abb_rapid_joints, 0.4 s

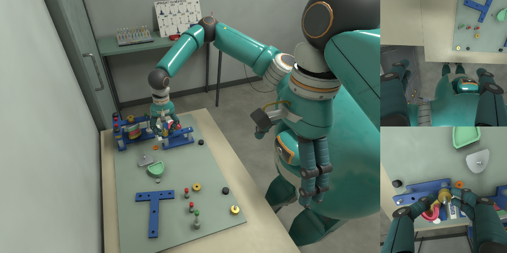R joints 115 83 -104 104 104 -72 46, 478 -327 107, 0 0 -100, 99 -11 0, 28, tips 0 -23 145, 12 22 146, -12 22 146. L joints 128 66 -54 106 -51 115 -7, 343 146 405, 0 0 -100, 0 -100 0, 126, tips 0 75 145, 12 -74 147, -12 -74 147. Torso joints 444. Base. Camera 565 336 707, -21 -72 -66, -95 30 -2
T_ROB_R: MoveAbsJ [114.8,83.4,-104.2,104.3,104.2,-71.6,46.3], vmax, fine, tool0;
T_ROB_R: g_MoveTo 27.8;
T_ROB_R: Set_thumb [0.0,-23.0,145.1];
T_ROB_R: Set_index [11.5,21.9,146.3];
T_ROB_R: Set_middle [-11.5,21.9,146.2];
T_ROB_L: MoveAbsJ [127.8,65.8,-54.5,106.3,-51.2,115.1,-6.8], vmax, fine, tool0;
T_ROB_L: g_MoveTo 126.1;
T_ROB_L: Set_thumb [0.0,75.1,145.4];
T_ROB_L: Set_index [11.5,-74.0,146.6];
T_ROB_L: Set_middle [-11.5,-74.0,146.5];
Set_torso [443.8];
Set_base [0.0,0.0,0.0];

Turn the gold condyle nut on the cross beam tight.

T_ROB_R: MoveAbsJ [113.8,83.9,-102.5,104.2,103.9,-72.4,-7.5], vmax, fine, tool0;
T_ROB_R: g_MoveTo 28.4;
T_ROB_R: Set_thumb [0.0,-22.6,145.0];
T_ROB_R: Set_index [11.5,22.0,146.3];
T_ROB_R: Set_middle [-11.5,22.9,146.2];
T_ROB_L: MoveAbsJ [128.1,65.8,-54.4,106.3,-51.1,115.3,-6.7], vmax, fine, tool0;
Set_torso [442.9];
